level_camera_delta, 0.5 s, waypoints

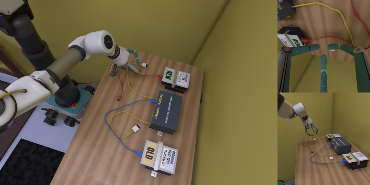R 41 662 508, 50 82 28, -59 8 80, 26, tips 0 -19 199, 17 10 199, -17 10 199. Camera 781, 7 87 48, 100 -8 0

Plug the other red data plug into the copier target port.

R475501478505543533501t500499500i499501500m501500500
